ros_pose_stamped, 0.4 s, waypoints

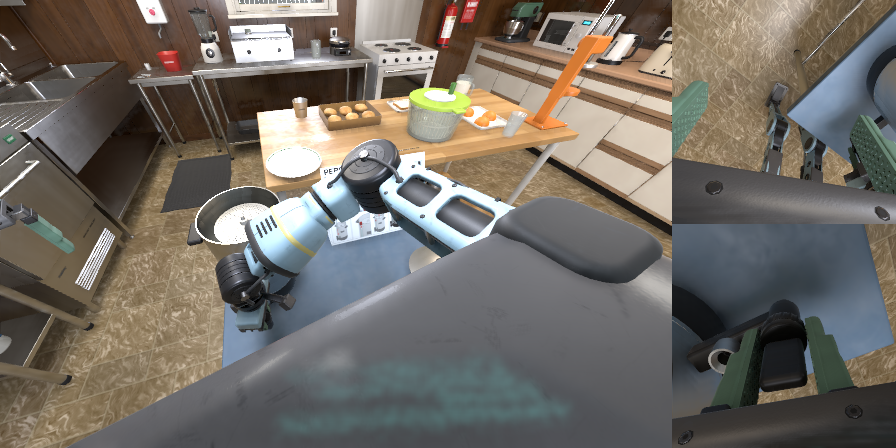R 357 34 135, 1 0 -100, -92 40 -1, 33. L 486 332 411, -1 0 -100, 31 -95 0, 110. Base. Head -27 47. Camera 87 -35 718, 60 -30 -74, -45 -89 0
right_pose: {position: {x: 0.3570, y: 0.0337, z: 0.1347}, orientation: {x: -0.548, y: 0.836, z: -0.001, w: 0.005}}
right_gripper: {position: 0.0330}
left_pose: {position: {x: 0.4857, y: 0.3318, z: 0.4107}, orientation: {x: 0.988, y: 0.154, z: -0.007, w: 0.001}}
left_gripper: {position: 0.1100}
base: {forward: 0.0000, left: 0.0000, turn_left: 0.000}
head: {pan: -0.467, tilt: 0.828}

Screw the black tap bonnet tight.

right_pose: {position: {x: 0.3571, y: 0.0336, z: 0.1356}, orientation: {x: -0.378, y: 0.926, z: -0.001, w: 0.005}}
right_gripper: {position: 0.0251}
left_pose: {position: {x: 0.4854, y: 0.3314, z: 0.4108}, orientation: {x: 0.988, y: 0.155, z: -0.007, w: 0.001}}
base: {forward: -0.0001, left: -0.0001, turn_left: 0.000}
